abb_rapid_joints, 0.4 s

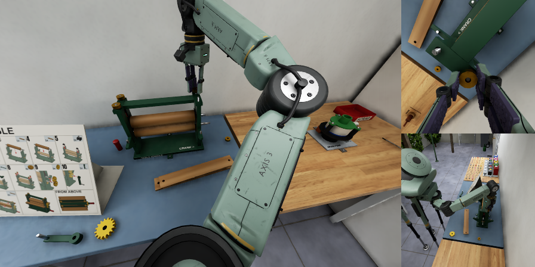R joints 51 118 -75 72 -66 111 -102, 752 -91 273, 0 0 -100, 75 66 0, 25. Torso joints 599. Base. Camera 237 -15 514, 72 -13 -68, -18 -98 0
MoveAbsJ [51.4,118.3,-75.3,72.2,-65.8,111.1,-102.0], vmax, fine, tool0;
g_MoveTo 24.8;
Set_torso [599.4];
Set_base [0.0,0.0,0.0];

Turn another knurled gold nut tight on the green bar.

MoveAbsJ [52.1,121.8,-79.6,71.9,-61.5,108.2,-54.0], vmax, fine, tool0;
g_MoveTo 15.2;
Set_base [0.0,0.1,0.0];
